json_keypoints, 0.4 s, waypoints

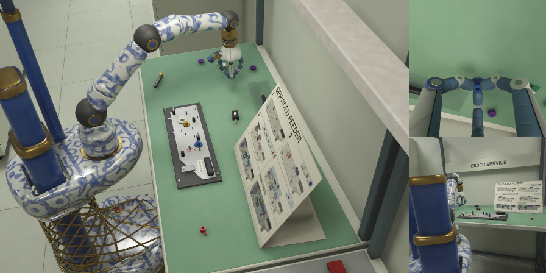R 638 -64 48, 1 0 -100, 54 84 0, 11, tips 0 -14 131, 12 7 131, -11 6 131. Base. Camera -229 -1307 1093, 37 64 -67, 83 -55 -7
{"arm": {"points": [636.6, -63.2, 168.1, 629.5, -76.5, 48.1, 646.1, -50.9, 48.2], "thumb": [0.0, -13.7, 130.9], "index": [11.8, 6.7, 131.1], "middle": [-10.9, 6.2, 131.3]}, "base": [0.0, 0.0, 0.000]}

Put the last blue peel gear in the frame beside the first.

{"arm": {"points": [509.0, -167.6, 181.5, 503.2, -176.0, 61.5, 514.6, -159.6, 61.5], "thumb": [0.0, -6.6, 126.0], "index": [0.6, 1.0, 123.2], "middle": [0.3, 0.3, 122.6]}, "base": [0.1, 0.0, 0.000]}
